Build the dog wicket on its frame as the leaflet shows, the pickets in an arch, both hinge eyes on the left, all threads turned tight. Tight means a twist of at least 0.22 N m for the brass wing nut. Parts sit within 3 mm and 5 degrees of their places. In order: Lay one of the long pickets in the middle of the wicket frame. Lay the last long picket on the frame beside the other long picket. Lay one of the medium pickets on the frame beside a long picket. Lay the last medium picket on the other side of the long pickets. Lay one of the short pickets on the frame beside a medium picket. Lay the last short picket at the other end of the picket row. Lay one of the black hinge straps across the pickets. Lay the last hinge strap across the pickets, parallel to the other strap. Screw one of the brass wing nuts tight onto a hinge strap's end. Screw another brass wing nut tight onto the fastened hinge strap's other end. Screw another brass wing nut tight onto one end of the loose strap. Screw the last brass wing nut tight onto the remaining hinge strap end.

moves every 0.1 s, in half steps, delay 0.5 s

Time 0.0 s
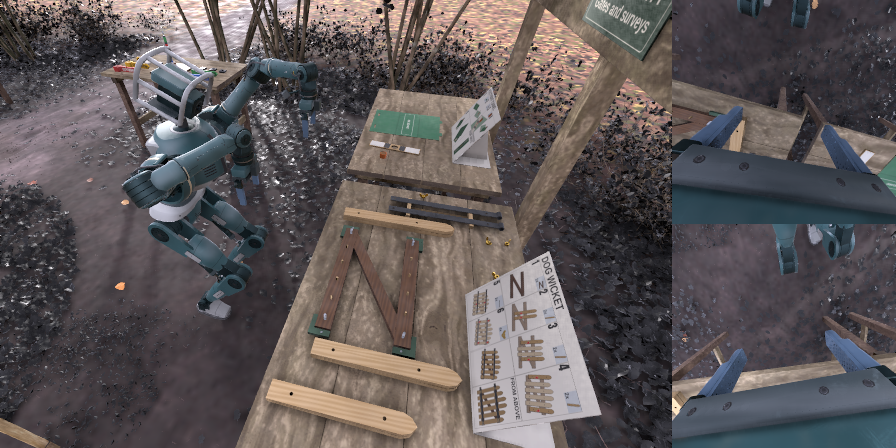C543 R429677476500600500518500598110e378633423 L478655555500600500516500599110e424615604

hold
B502499500
B508497499
B516493499
B524490498
B531486497
B538483497
B544481497
B550479496
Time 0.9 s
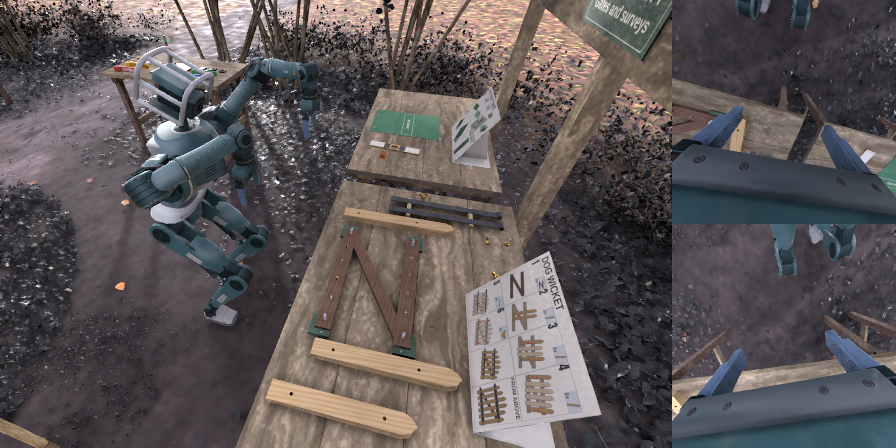C543 R431677475500600500518500598110e379633422 L480655554500600500517500599110e425615604

B555476495
B558474495
B561473495
B563473495
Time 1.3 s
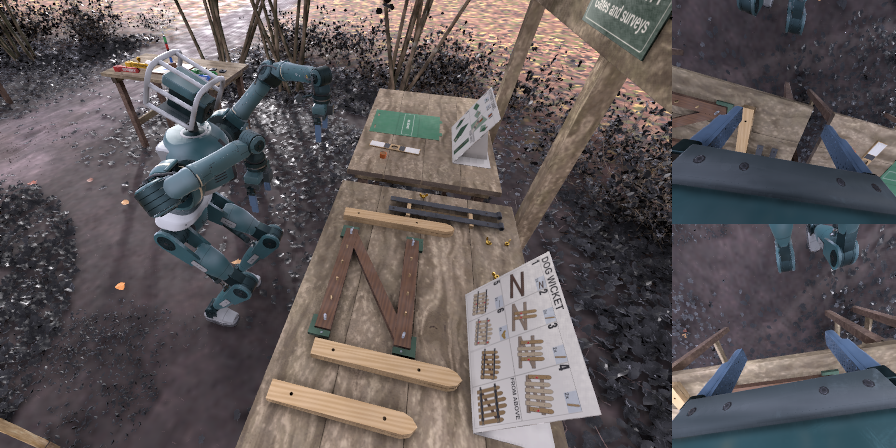C543 R443677466500600500519500598110e389633414 L493655544500600500517500598110e437615595

B565472494
B565472494
B564472495
B561473495
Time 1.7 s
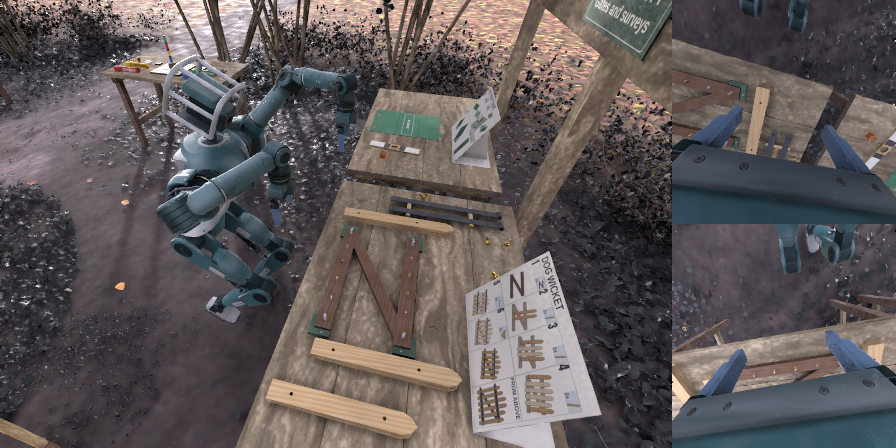C543 R464677450500600500520500598110e409633400 L515655527500600500519500598110e459615580

B558474495
B555476495
B551478496
B545481496
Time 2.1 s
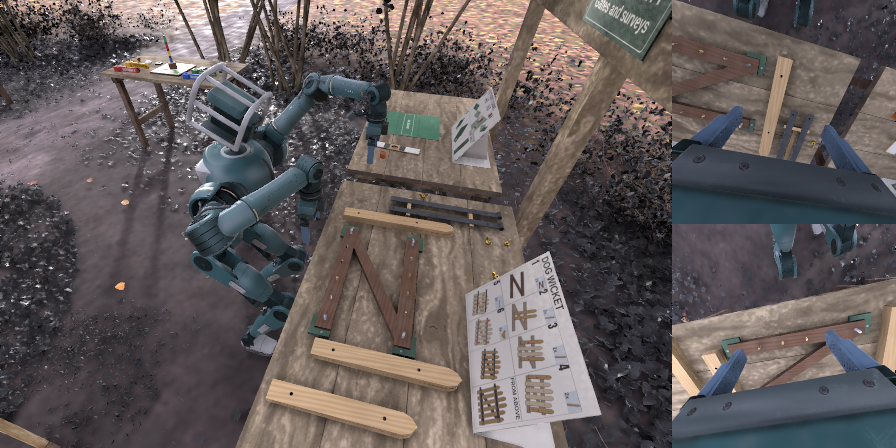C543 R488677431500600500522500598110e432633382 L540655507500600500520500598110e485615561

B539483497
B532486497
B525489498
B517493498
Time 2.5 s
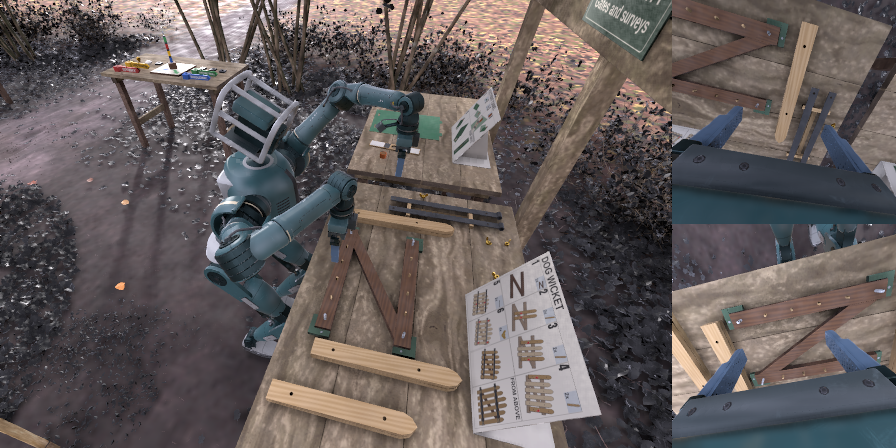C543 R509677414500600500523500597110e453633365 L562655489500600500522500598110e508615544

B509496499
hold
hold
hold
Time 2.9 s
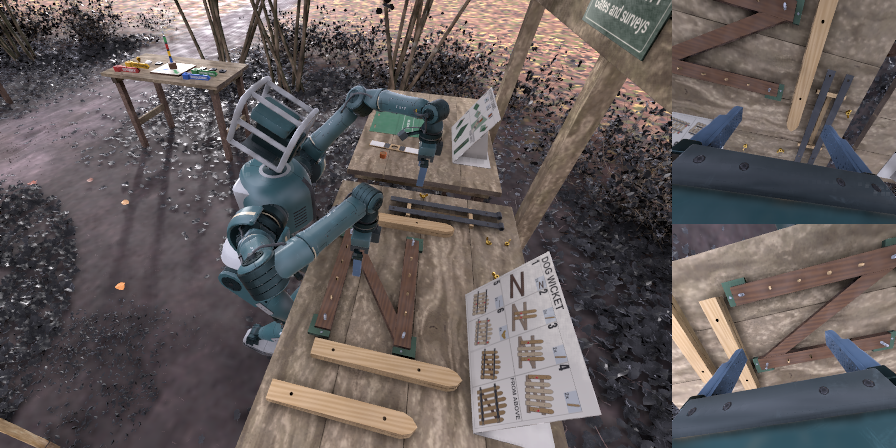C543 R523678403500600500524500597110e467633354 L577655478500600500523500597110e524615532

hold
hold
R501506479 L497520508500500500460
R502514456 L497544516e509512535
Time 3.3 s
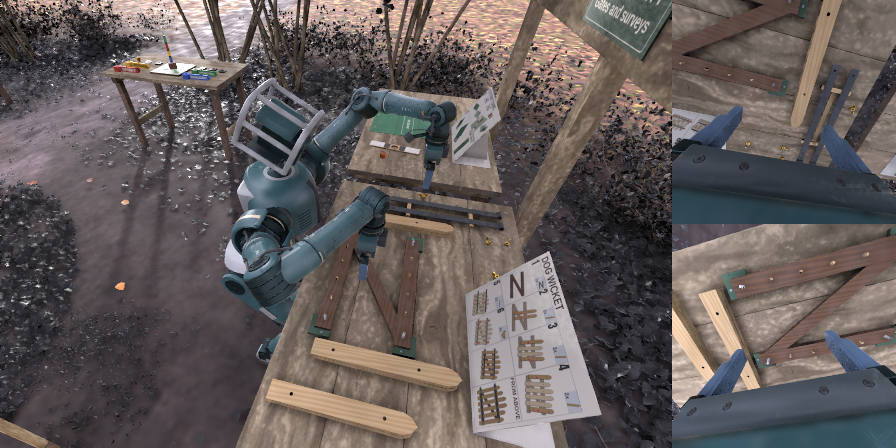C543 R525677400500600500525500597110e471633351 L579655475500600500523500597110e529615528

R505524430 L498570525e516524552
R506530413 L495586532e518528559
R508534403 L494596536e521538562
R507534399 L494598536500498500500e520540558
R507534399 L496602537e515536549
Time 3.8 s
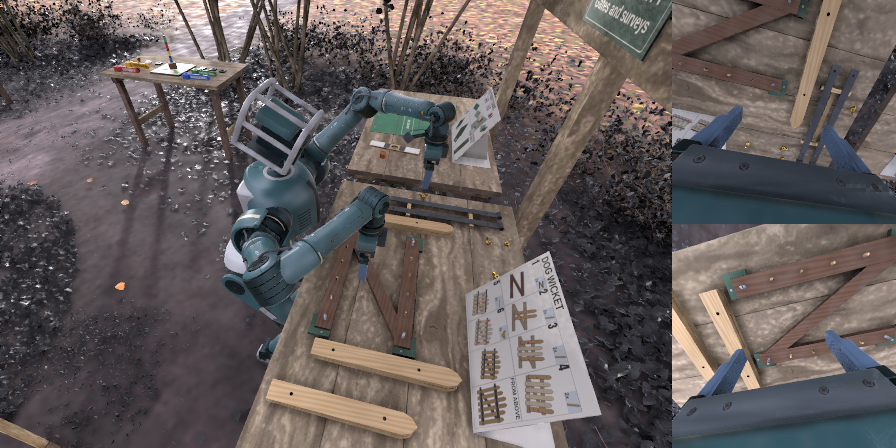C543 R525678399500600500525500597110e470634350 L579656476500600500523500597109e529616530

R505534398 L495600539e516542548
R506534396 L493602538e517552548
R507534399 L494600536
R508532403 L495594532e514548534
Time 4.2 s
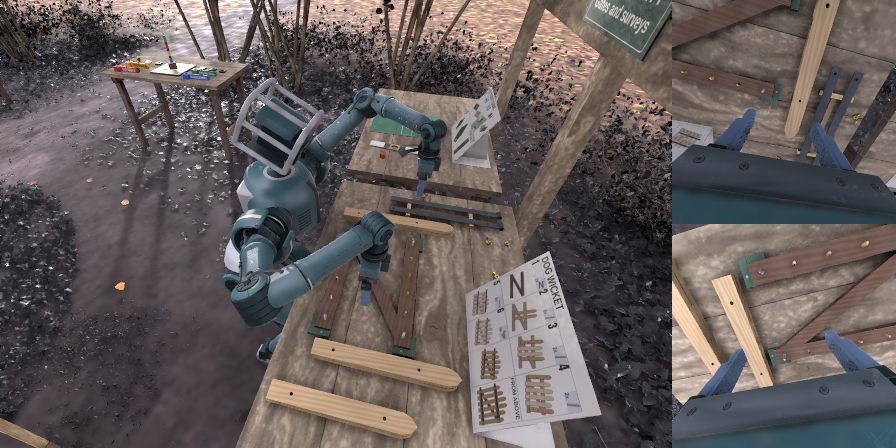C543 R527684381500600501524499597110e463643344 L578674482500600500523500597072e533622542

R507530411 L495584526e515552530
R505522430 L499568515
R503516453 L501548504
R502508475 L500524500
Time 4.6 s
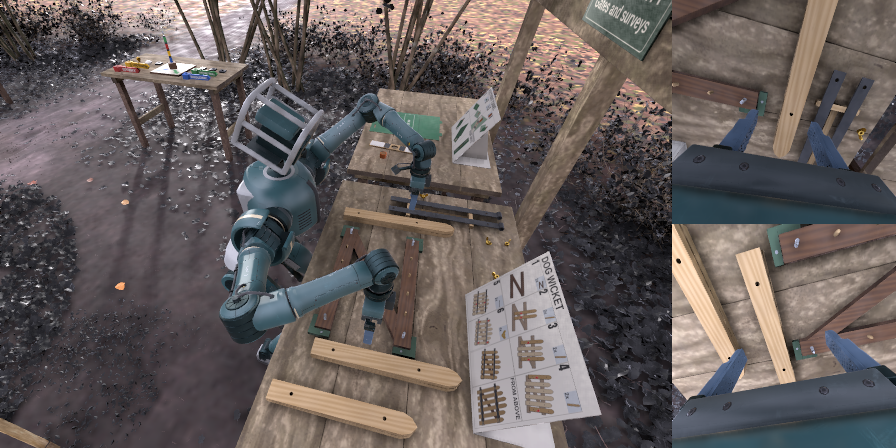C543 R528691359500600501524499597110e457651340 L577696490500600500522500597070e536631552

L500508500
hold
hold
hold
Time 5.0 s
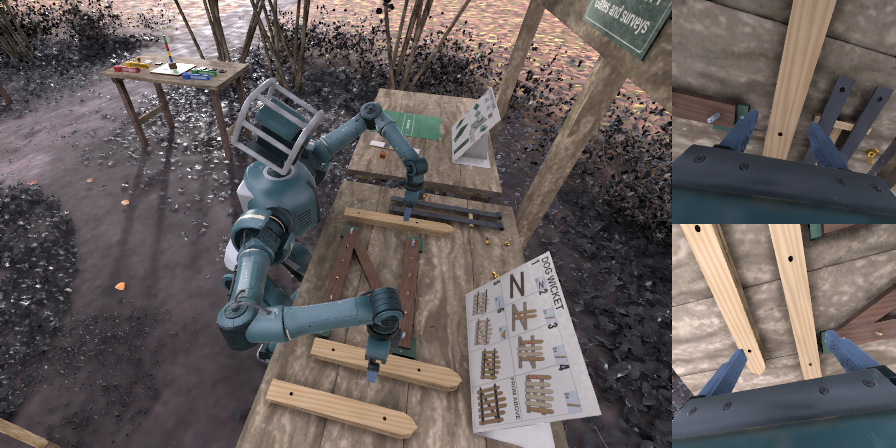C543 R529698341500600501524499597110e455656339 L576715496500600500522500597070e539641558

hold
hold
hold
hold
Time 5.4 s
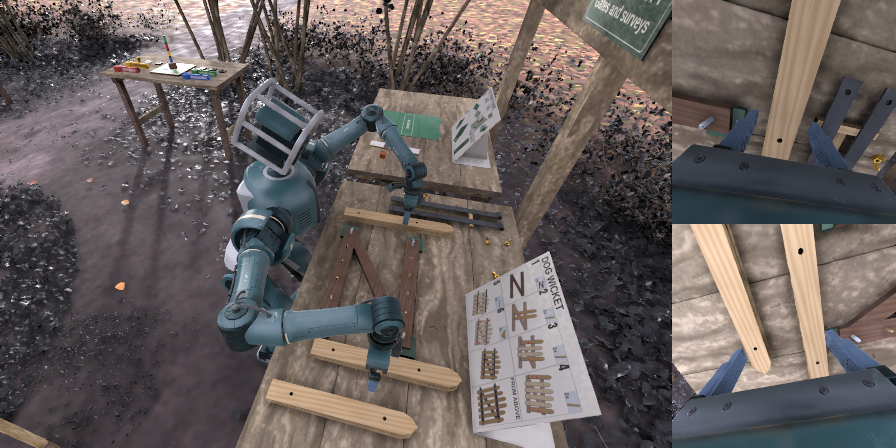C543 R529699337500600500524500597110e455656338 L576718496500600500522500597070e540643558

L497512503
L496526507499498502500
L496534507
L499534504e508528507
L500528500e508528507
L500520500
L500510500
